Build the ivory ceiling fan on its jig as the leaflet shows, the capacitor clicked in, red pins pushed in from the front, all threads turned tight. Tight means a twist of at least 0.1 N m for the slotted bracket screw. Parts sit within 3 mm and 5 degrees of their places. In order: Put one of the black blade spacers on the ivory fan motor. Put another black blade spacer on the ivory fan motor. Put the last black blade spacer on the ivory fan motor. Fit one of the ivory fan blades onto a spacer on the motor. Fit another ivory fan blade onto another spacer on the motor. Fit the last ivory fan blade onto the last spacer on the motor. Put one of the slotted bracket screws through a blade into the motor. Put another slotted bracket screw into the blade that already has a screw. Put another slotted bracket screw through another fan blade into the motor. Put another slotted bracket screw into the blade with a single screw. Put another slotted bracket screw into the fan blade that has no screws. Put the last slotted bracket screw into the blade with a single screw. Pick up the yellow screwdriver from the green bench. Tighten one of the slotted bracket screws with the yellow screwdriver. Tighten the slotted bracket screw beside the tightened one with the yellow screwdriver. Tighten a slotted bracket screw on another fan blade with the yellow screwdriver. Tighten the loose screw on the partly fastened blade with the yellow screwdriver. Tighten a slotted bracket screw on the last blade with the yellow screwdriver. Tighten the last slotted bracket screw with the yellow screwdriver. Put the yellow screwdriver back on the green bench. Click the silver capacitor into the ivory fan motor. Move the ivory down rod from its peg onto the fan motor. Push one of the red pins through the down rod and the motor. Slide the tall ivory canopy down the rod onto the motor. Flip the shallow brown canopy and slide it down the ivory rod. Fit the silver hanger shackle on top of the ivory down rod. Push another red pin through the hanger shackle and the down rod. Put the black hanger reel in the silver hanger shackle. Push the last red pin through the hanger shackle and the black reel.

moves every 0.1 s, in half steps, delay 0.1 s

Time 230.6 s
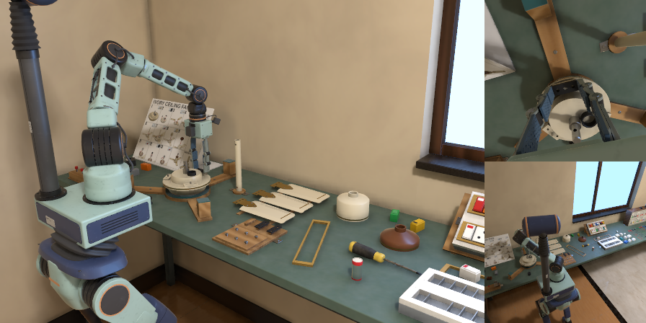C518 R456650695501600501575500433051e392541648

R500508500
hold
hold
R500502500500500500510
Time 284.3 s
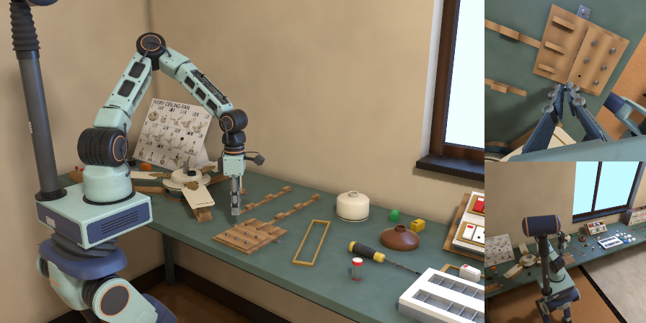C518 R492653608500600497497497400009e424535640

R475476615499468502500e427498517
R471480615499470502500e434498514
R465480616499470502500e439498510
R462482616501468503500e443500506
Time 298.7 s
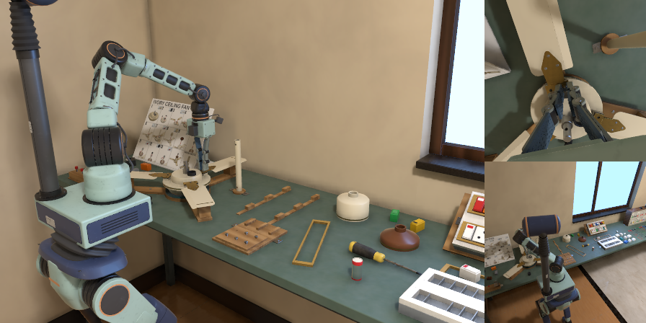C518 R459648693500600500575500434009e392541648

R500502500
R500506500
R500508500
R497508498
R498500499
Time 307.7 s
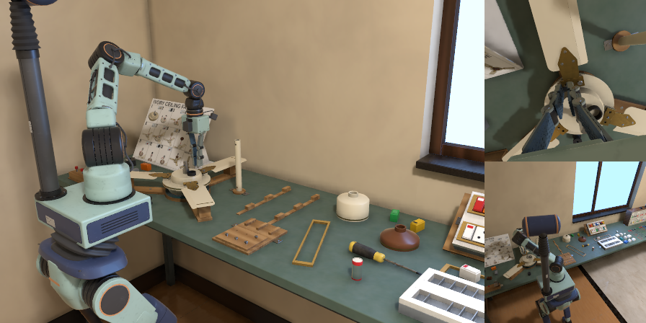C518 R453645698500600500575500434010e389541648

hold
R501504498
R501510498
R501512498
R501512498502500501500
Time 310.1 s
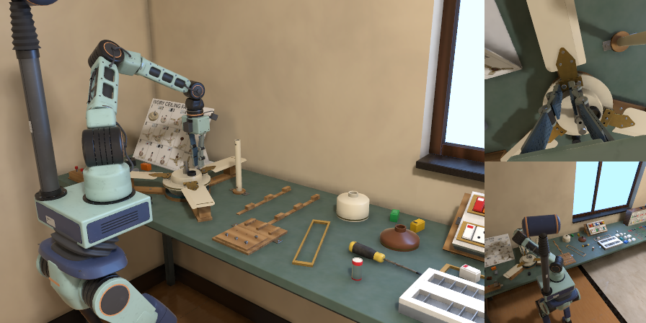C518 R454643696500600501575501434017e391537645

R560484405501502498500e523464472
R561496396501502498500e530468472
R561504392e538472475
R562508390e543476478
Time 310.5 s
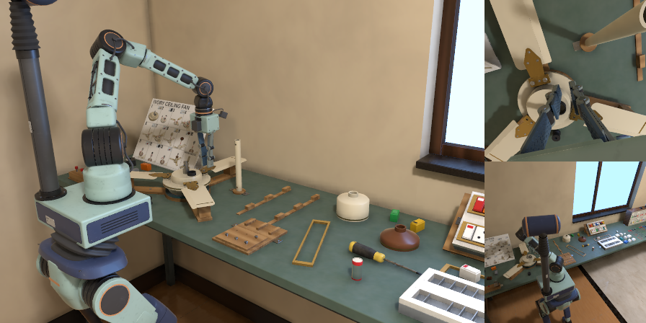C518 R467640675501600503574502433020e397529638

R560510389e545478479
R556512388e546482480
R553514389e550486482
R553516389e554490483
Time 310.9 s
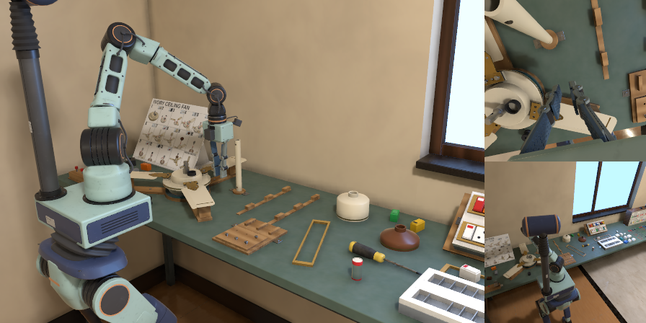C518 R481643650501600503574501433020e409525634

R552516391e558494481
R550518387e561498480
R548518383e565500480
R547518385e567504477
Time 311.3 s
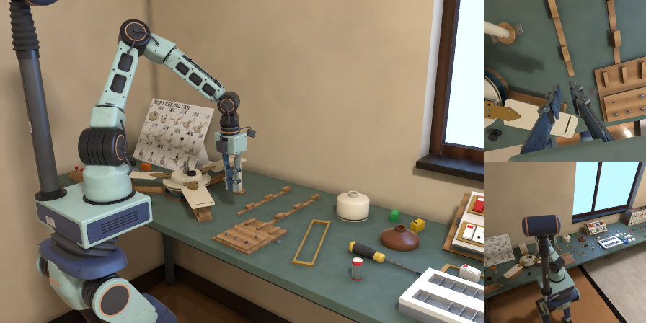C518 R492646625501600503574501433020e423524629

R547520385e571508475
R544520385e572512473
R541520386
R535520387497498501500
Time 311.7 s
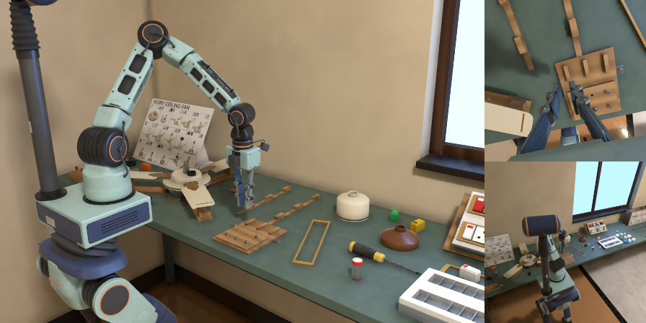C518 R502651599501600503574501433020e440526622

R530518400
R525518418496498499500
R514524452e535520490
R506528483e523520501
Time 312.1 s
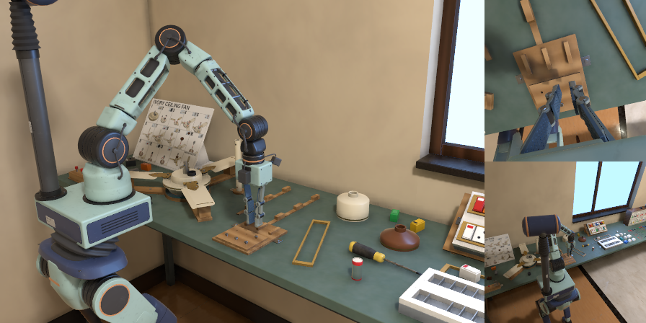C518 R509655579500600501575500434020e452530616

R499520497e512512503
hold
hold
hold
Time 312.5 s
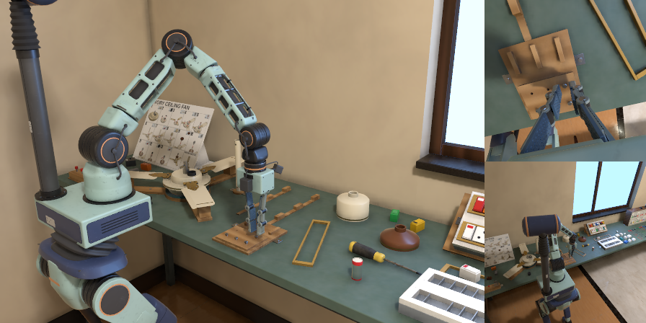C518 R509659578500600500575500434020e453532616

R500508500
R500518500
R500520500
R500516500
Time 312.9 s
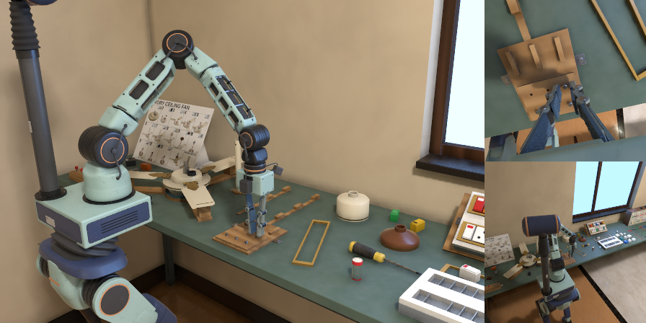C518 R509661578501600500575500434020e455533616

R500508500
hold
R500500500
R500500500500500500488
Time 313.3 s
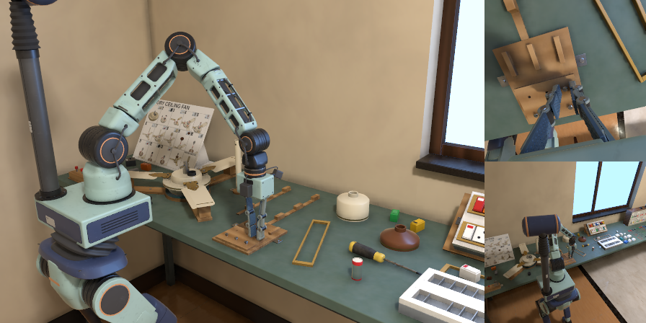C518 R509663578501600500575500434020e456534616

hold
hold
hold
hold
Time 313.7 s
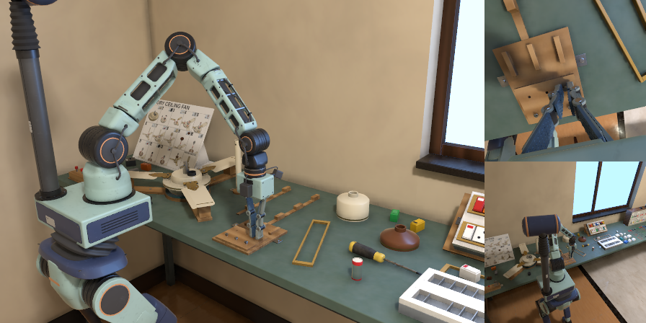C518 R509663578501600500575500434010e456534616

hold
R500494500
R500480500
R500472500
R500472500
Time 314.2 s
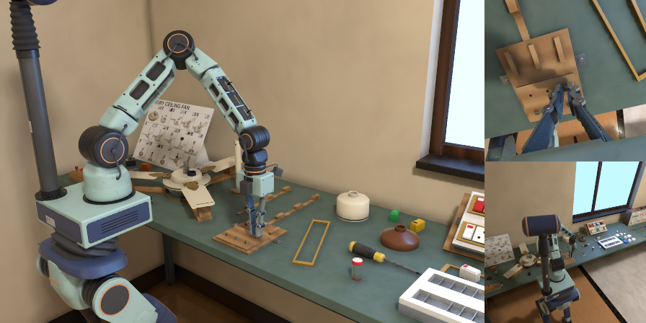C518 R509659578501600500575500434010e453532616

R500480500
hold
hold
hold
R487486513499508502500
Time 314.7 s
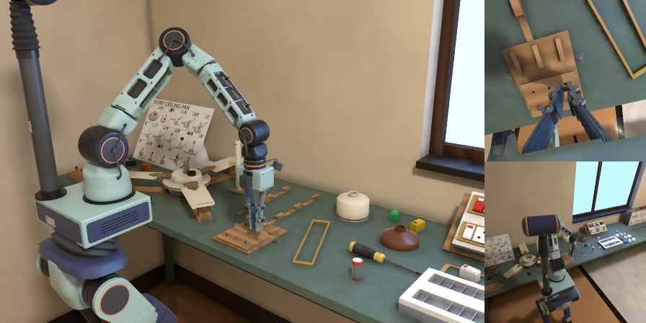C518 R509657578501600500575500434010e452530616

R471470529495516504500e458490532
R453462550494520506500e434486546
R439460568494522506500e417480546
R430460578494522506500e403478542
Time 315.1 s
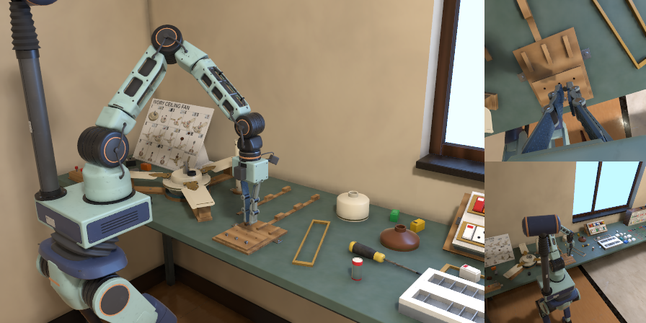C518 R501650586498600497566500425010e438527624

R427464583494522506500e401482535
R426466588495522504500e398488532
R426468588496522502500e400492525
R426472588496522502500e401496519
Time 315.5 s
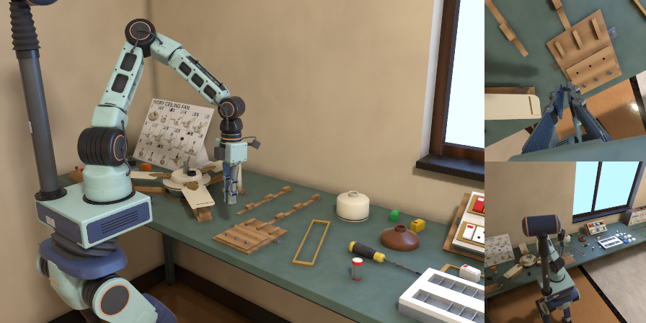C518 R485642605495600494553497415010e415523630

R427474591498520503500e405502514
R427476593498520503500e409508512
R429478594499522502500e411512509
R428480596499522502500e414516508
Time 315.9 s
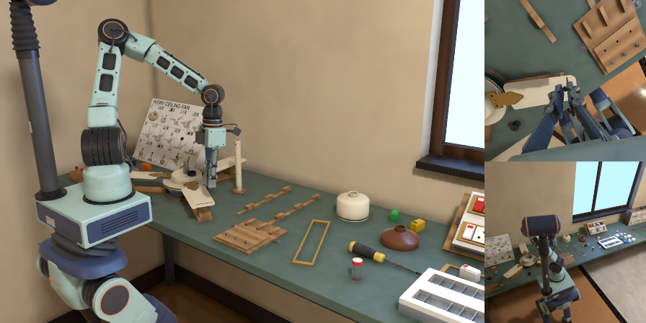C518 R468636625493600493538496408010e393525633

R431482596498522499500
R431486598498522499500
R431488598500524500500e435526505
R434492598501524498500e441530507
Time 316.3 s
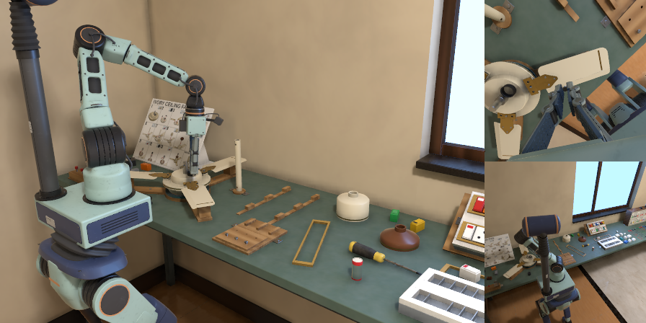C518 R452632647493599492522494403010e376530634

R434496601502524497500e445532507
R437502600505524496500e451534509
R439508601505526496500e456538512
R441516602505528496500e460544514
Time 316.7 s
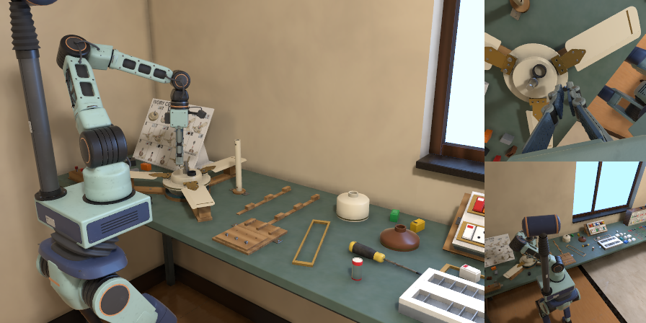C518 R438631668495600495504495400010e364538636

R448528595506528494500
R461542575507524493500
R476552551506520494500
R490548527505512496500
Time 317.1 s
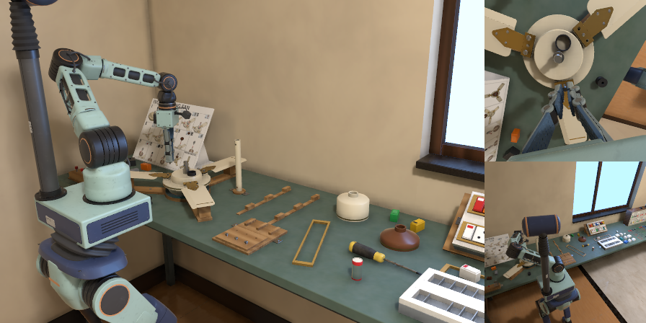C518 R427639687499600498484498401010e357548639

R497538508504506498500
R500520500e497510505
R500506500502500501500e498506503
hold
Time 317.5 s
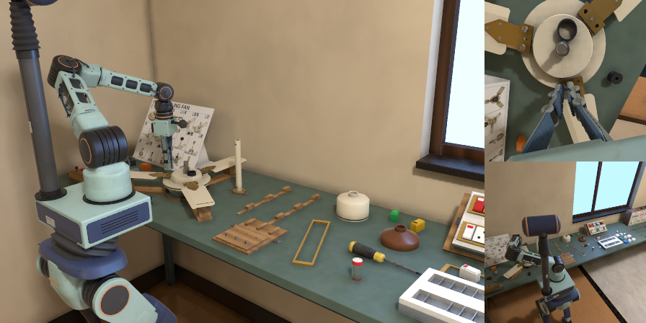C518 R426645689500600500480500402010e356551641

hold
R501502498
R500506500
R502510501
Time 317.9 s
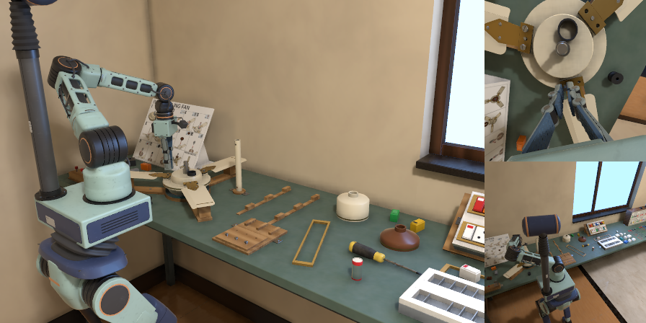C518 R426646689500600500480500402010e356551641

R502510501
R500510500
R500510500
R500512500
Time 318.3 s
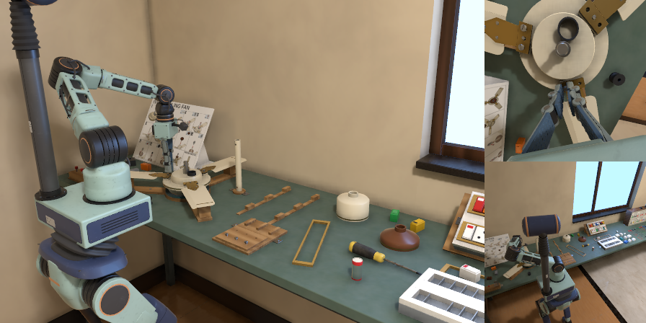C518 R426648689500600500480500402010e357552641

R500510500
R500500500
hold
hold
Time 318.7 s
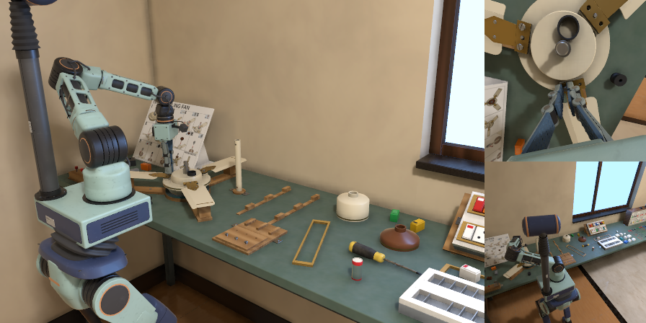C518 R426649689500600500480500402010e357552642

hold
hold
hold
R500500500500500500507
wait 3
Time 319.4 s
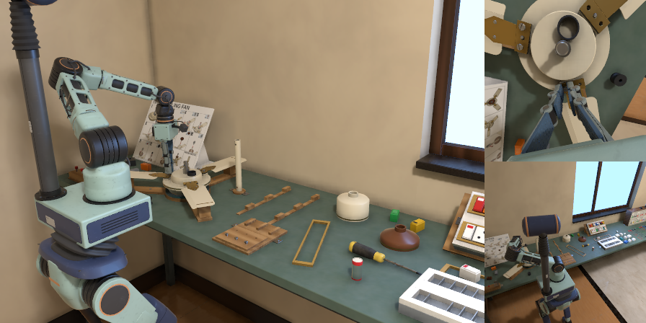C518 R426649689500600500480500402016e357552642

hold
R501486498
R501462498
R510436485501500503503
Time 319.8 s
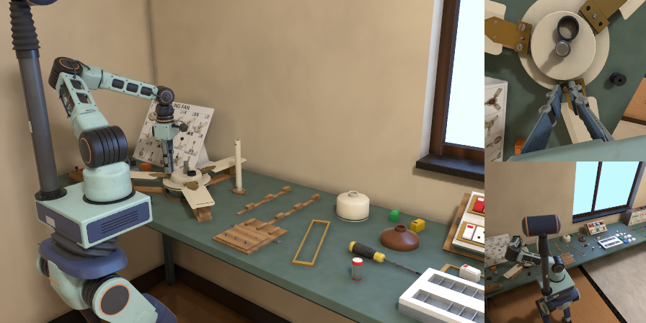C518 R426646689500600500480500402017e357550640

R525418466e513456477
R542424439498498503500e519456479
R557448416e528456483
R567474401496498502500e536460488
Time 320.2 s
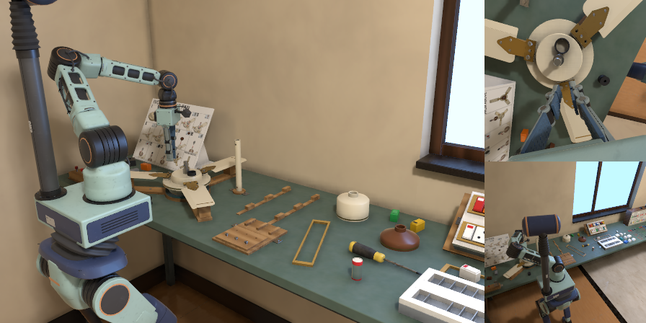C518 R433631679498600500481500402020e361539635

R568490396496498502500e540466493
R566500395e544472498
R565508392497500501500e548476503
R563516396e554480504
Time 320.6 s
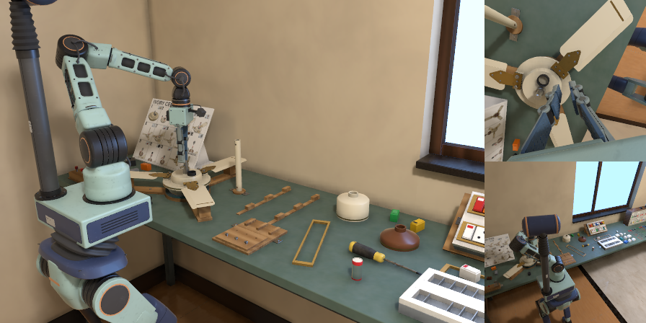C518 R448629656497600499482499402020e371532634

R563520393e560480503
R560522393e568482506
R560526393e577484507
R560530393e583486504
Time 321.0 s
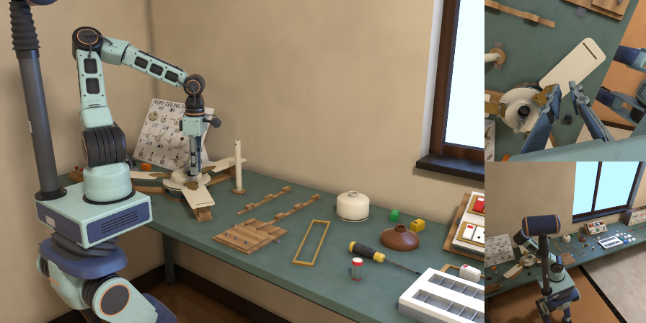C518 R462633633496600499482499402020e386527635

R557532394e591488500
R554534392499500497500e599492495
R554536395e602496490
R552542395499500497500e608502484
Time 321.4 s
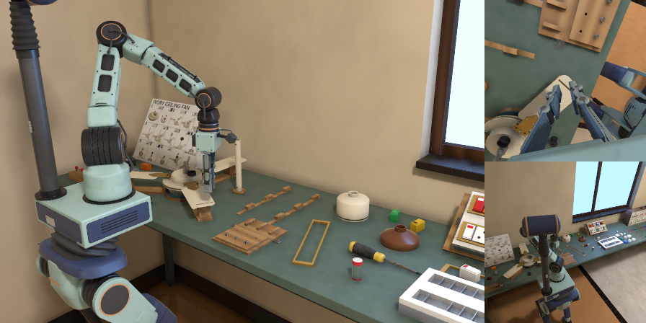C518 R474640609497600499482499402020e409525633

R551544397501502496500e611506479
R543546409e604510477
R534550426501502496500e589514477
R521548454e566518483
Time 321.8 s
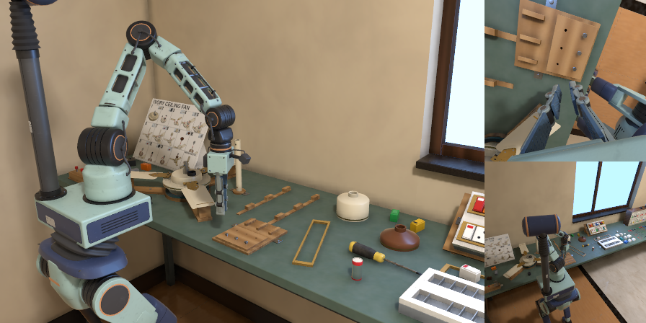C518 R485651588498600500481500402020e432527628

R509542479499500497500e541516496
R502526497e518510502
Re503504502
R500502500
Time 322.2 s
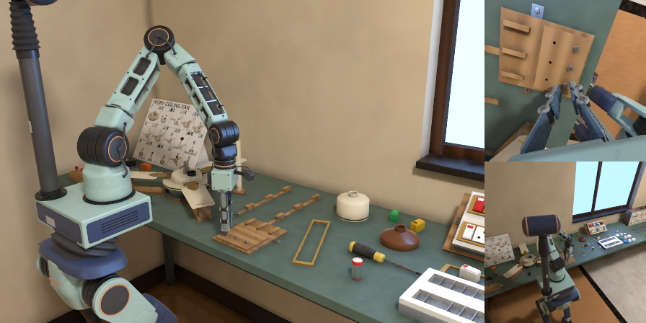C518 R487658583500600501480501402020e438530627

hold
hold
R500506500
R498514499499502497500
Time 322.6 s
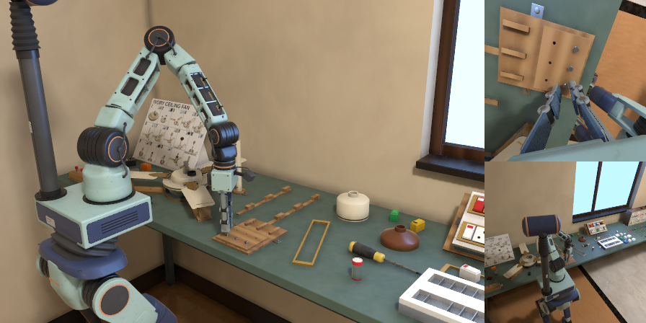C518 R487659583500600500480500402020e439530627

R498520499
R498520499
R500514500
hold
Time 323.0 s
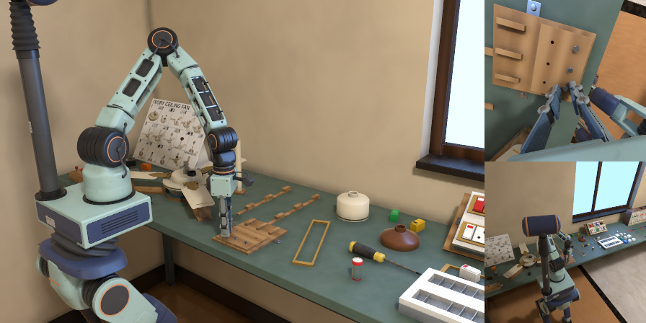C518 R486663583501600500480500402020e441531627

hold
R499500502500500500489
hold
hold
hold
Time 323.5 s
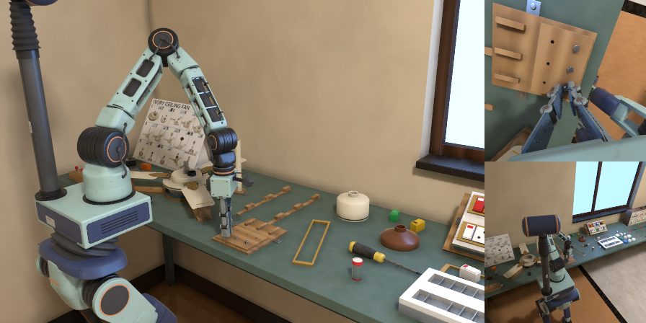C518 R486663583501600500479500402010e441531627

R500500500500500500497
hold
R500498500
R500486500
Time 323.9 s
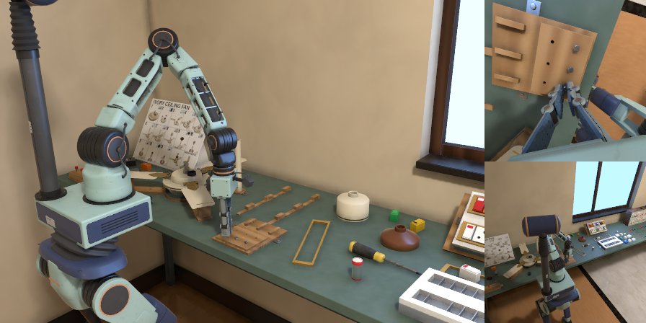C518 R486663583501600500480500402010e441531627

R500474500
R500472500
R500476500
hold
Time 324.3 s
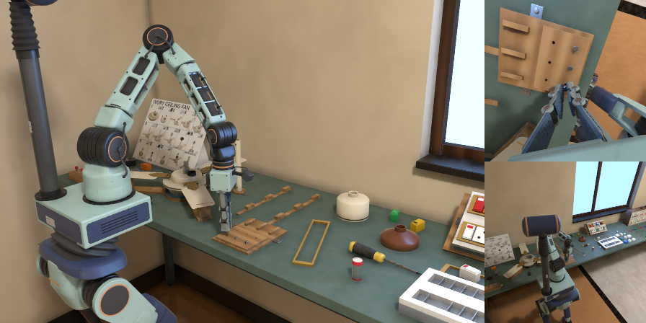C518 R486657583501600500479501402010e437528626

R500496500
hold
hold
R496478507499500502500e479496510
R491454518498498503500e453490517
